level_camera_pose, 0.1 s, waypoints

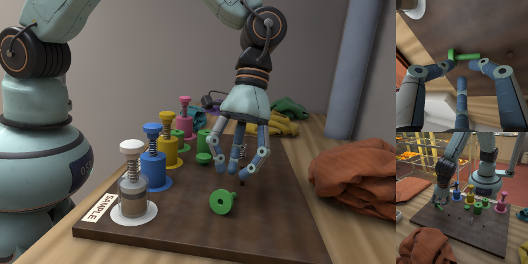R 73 208 436, -17 93 -32, 91 28 31, 28, tips 0 -22 146, 19 11 147, -19 11 147. Base. Camera 297, 1 31 95, 100 -4 0
R518552359483593468591528531028t500500500i500500500m500500500 B500500500

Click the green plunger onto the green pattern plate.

R518552360480590462584536540028t500500501
